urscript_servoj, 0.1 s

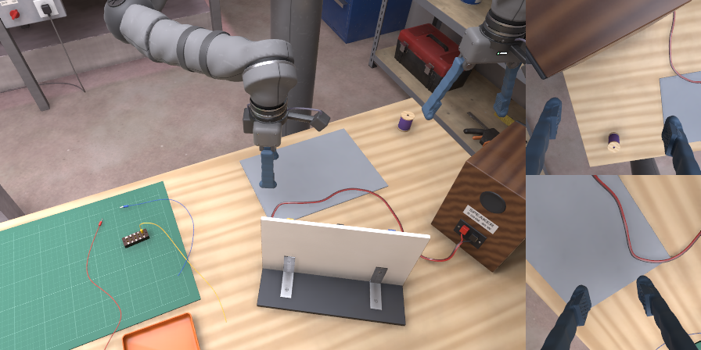R joints 71 24 -73 83 114 -120 13, 572 -105 83, -5 0 -100, 99 -11 -5, 59. L joints 80 48 -72 99 130 -127 94, 541 269 193, 0 0 -100, 0 -100 0, 124. Camera 1111 -128 710, -64 1 -77, 4 100 -2
servoj([1.2306, 0.4156, -1.2796, 1.4428, 1.9951, -2.0938, 0.2246]) # right
rq_move(134) # right
servoj([1.3909, 0.8445, -1.2486, 1.7290, 2.2668, -2.2166, 1.6438]) # left
rq_move(0) # left

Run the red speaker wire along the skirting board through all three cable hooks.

servoj([1.2035, 0.3794, -1.2406, 1.3772, 1.9491, -2.1078, -0.0309]) # right
rq_move(146) # right
servoj([1.3902, 0.8450, -1.2478, 1.7289, 2.2667, -2.2160, 1.6426]) # left
